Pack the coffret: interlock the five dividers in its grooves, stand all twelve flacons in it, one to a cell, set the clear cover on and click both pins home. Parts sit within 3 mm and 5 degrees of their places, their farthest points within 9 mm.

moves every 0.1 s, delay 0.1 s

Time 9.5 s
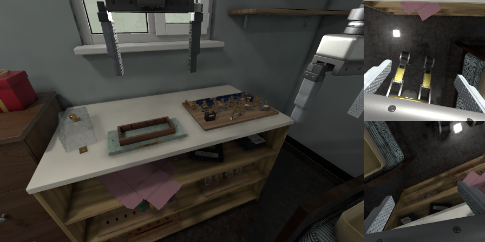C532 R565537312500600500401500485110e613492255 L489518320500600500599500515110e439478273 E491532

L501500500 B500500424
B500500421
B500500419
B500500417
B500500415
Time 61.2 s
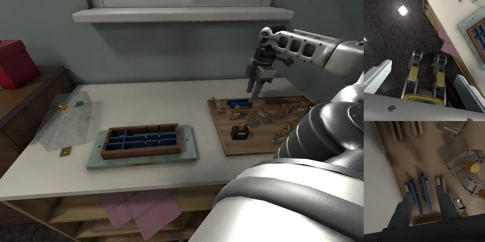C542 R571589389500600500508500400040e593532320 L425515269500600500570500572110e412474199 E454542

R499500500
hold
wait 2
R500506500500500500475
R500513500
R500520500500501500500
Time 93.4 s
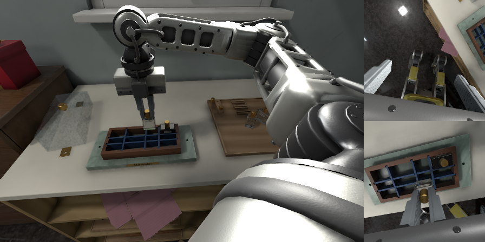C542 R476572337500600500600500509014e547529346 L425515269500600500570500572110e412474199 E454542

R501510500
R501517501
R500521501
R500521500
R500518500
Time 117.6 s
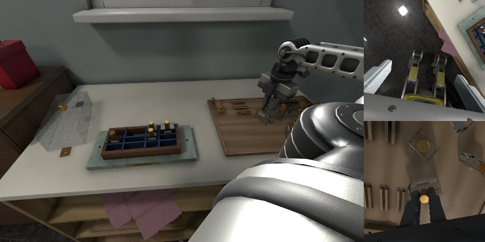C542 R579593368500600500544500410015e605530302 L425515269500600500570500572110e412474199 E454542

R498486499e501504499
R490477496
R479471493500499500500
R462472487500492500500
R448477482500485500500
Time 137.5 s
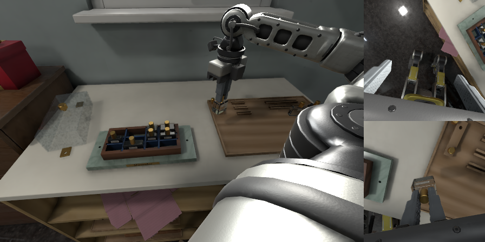C542 R521573357500600500583500555015e588530326 L425515269500600500570500572110e412474199 E454542

R435493486500514501500
R435493486500514500500e448501534 Le501500500
R434493487500514500500
R434492487500514501500
R435493486500514501500
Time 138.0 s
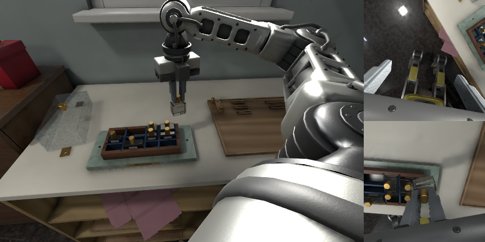C542 R487569350500600500595500533015e560531343 L425515269500600500570500572110e412474199 E454542

R435493486500514501500
R435494486500513500500
R439497486500512500500
R445501488500511501500
R455506491500507501500
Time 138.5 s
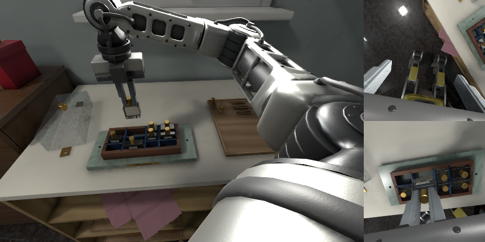C542 R455567343500600500599500511015e527529346 L425515269500600500570500572110e412474199 E454542

R467510493
R481512496
R492510499
R498506500
hold
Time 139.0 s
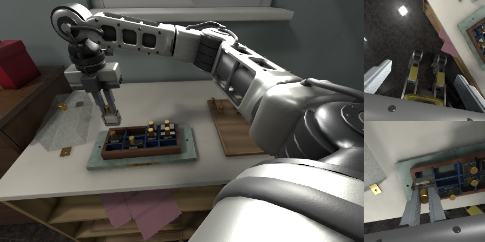C542 R447572342500600500599500510015e518531344 L425515269500600500570500572110e412474199 E454542

hold
hold
R500504500
R500510500
R500517501500499500500
R500521501500498500500
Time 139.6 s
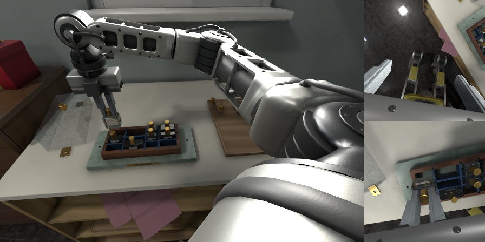C542 R447576342500600500599500511015e518533345 L425515269500600500570500572110e412474199 E454542

R500521500
R500518500
R500515499
R500513500
R500512500
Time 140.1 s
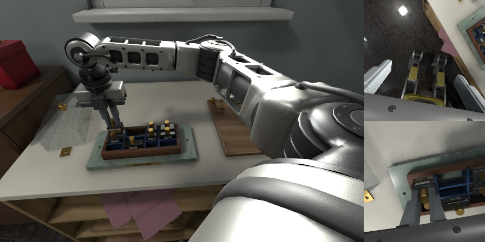C542 R447586342500600500599500512015e519537344 L425515269500600500570500572110e412474199 E454542

R500511500
R500510500
R500508500
R500504500
R500501500
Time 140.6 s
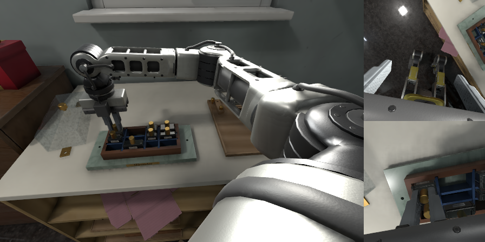C542 R447590342500600500599500512015e519539344 L425515269500600500570500572110e412474199 E454542

hold
hold
R500501500500500500513
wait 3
R500496500
R500491500
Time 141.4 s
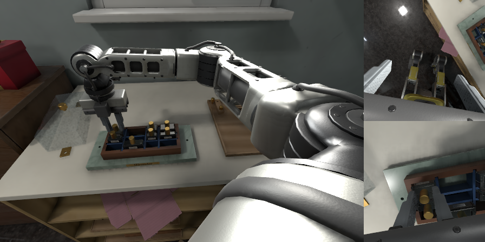C542 R447590342500600500599500512028e519539344 L425515269500600500570500572110e412474199 E454542

R502483500e501490501
R506475500e504486502
R517472502500501500506e515487504
R533476504500503500500e531490506
R548483505500505500500
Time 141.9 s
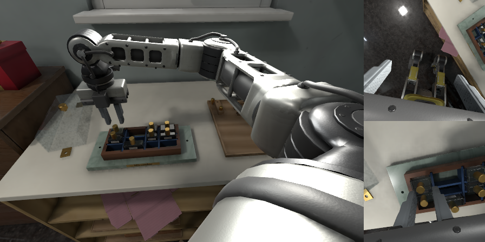C542 R455578343500600500599500510034e526534346 L425515269500600500570500572110e412474199 E454542

R558490506500507500500
R562495506500509500500
R564499506499509499500
R564501506499509499500
R564501507500509499500
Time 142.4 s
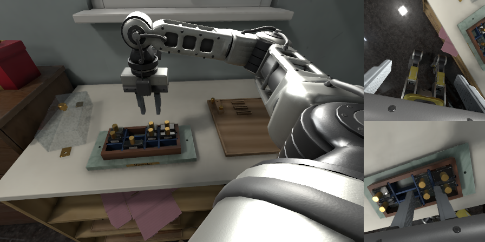C542 R487576346500600500600500495034e558533343 L425515269500600500570500572110e412474199 E454542

R564501506500510500500
R564501506499510500500
R564501506499509499500
R564500507500509499500
R564500507500509499500
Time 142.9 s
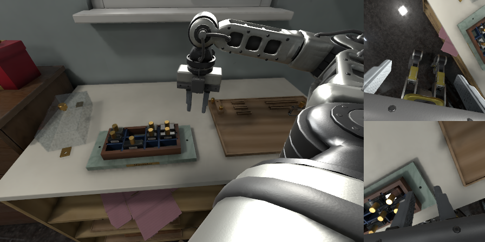C542 R518576349500600500598500480034e589530325 L425515269500600500570500572110e412474199 E454542

R564501506500509499500e539498454
R563501506500510500500
R563500507500510500500
R564500506500509499500
R564501506500509499500
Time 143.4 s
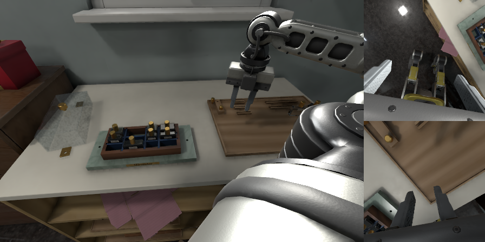C542 R555576352500600500592500461034e605528300 L425515269500600500570500572110e412474199 E454542

R564501507500510499500e511500468
R563500507500510500500e508502473
R563501506500509500500e506501477
R564501506500509499500e504501483
R561502506500509499500
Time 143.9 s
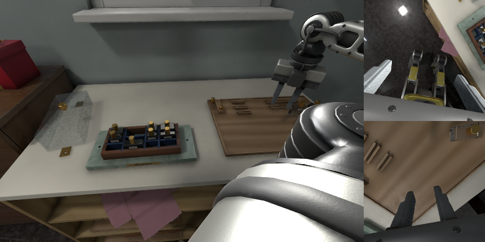C542 R589576356499600500584500446034e610529287 L425515269500600500570500572110e412474199 E454542

R555504505500508499500
R546506505500506499500
R536508504
R524509504
R513508502
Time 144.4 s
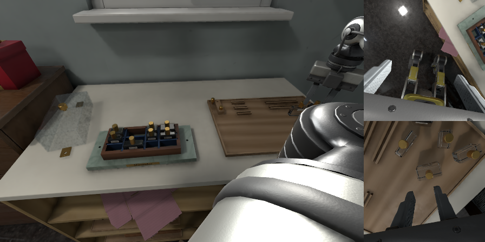C542 R611580357500600499579500439034e610528286 L425515269500600500570500572110e412474199 E454542

R506506501
hold
R500501500
hold
hold
